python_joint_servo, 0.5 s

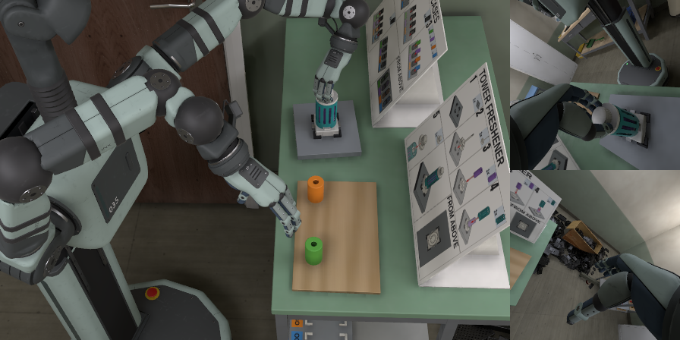R joints 162 7 58 90 69 -34 -6, 473 -58 1288, 0 0 -100, 99 -15 0, 81, tips 13 -10 103, 18 89 104, 3 90 105, -11 90 102. L joints 128 54 -14 55 -61 -91 -91, 398 500 1008, 0 1 -100, 25 97 1, 33, tips 13 -16 105, 18 -60 106, 4 -62 106, -11 -55 102. Torso joints 763. Base. Camera 733 -626 2165, -28 57 -78, 93 36 -7
right.servo_j([2.835, 0.127, 1.006, 1.565, 1.207, -0.598, -0.102])
right.gripper.move(0.081)
right.move_thumb(0.013, -0.010, 0.103)
right.move_index(0.018, 0.089, 0.104)
right.move_middle(0.003, 0.090, 0.105)
right.move_ring(-0.011, 0.090, 0.102)
left.servo_j([2.242, 0.946, -0.251, 0.961, -1.069, -1.597, -1.589])
left.gripper.move(0.033)
left.move_thumb(0.013, -0.016, 0.105)
left.move_index(0.018, -0.060, 0.106)
left.move_middle(0.004, -0.062, 0.106)
left.move_ring(-0.011, -0.055, 0.102)
torso.move(0.763)
base.move(0.000, 0.000, 0.000)

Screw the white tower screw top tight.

right.servo_j([2.834, 0.128, 1.006, 1.567, 1.206, -0.596, -0.101])
left.servo_j([2.571, 0.686, -0.892, 1.547, -0.954, -0.655, -1.178])
left.gripper.move(0.043)
left.move_thumb(0.012, -0.012, 0.104)
left.move_index(0.017, -0.067, 0.106)
left.move_middle(0.004, -0.067, 0.105)
left.move_ring(-0.011, -0.067, 0.102)
